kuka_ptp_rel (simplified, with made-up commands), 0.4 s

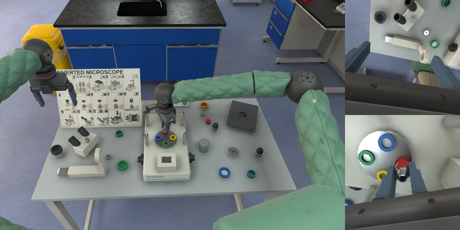R joints 109 9 -108 93 -72 75 -35, 724 183 116, 0 0 -100, 91 40 0, 24. L joints -16 118 23 100 117 -90 19, 669 585 338, 0 0 -100, 0 -100 0, 110. Torso joints 577. Camera -24 206 950, 71 -5 -71, -6 -100 2

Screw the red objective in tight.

R: PTP_REL {A1 3.44, A2 -1.29, A3 -4.30, A4 -0.07, A5 4.01, A6 -3.78, A7 43.58}
R: GRIP(17.8)
